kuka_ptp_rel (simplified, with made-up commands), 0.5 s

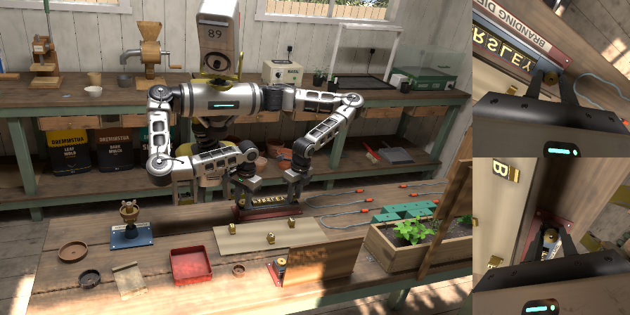R joints 63 9 -82 107 -115 100 149, 315 37 872, 0 0 -100, -82 -58 0, 33. L joints 100 64 -122 131 -101 70 -92, 315 241 873, -1 0 -100, -36 93 0, 32. Torso joints 413. Base. Camera 1263 -335 1616, -83 29 -48, 28 96 9

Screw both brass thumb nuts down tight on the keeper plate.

R: PTP_REL {A1 6.44, A2 0.49, A3 -5.13, A4 0.24, A5 5.15, A6 -5.39, A7 -51.95}
L: PTP_REL {A1 -0.94, A2 0.34, A3 2.03, A4 0.20, A5 0.42, A6 1.53, A7 55.58}
SET_torso({t1 -4.5})
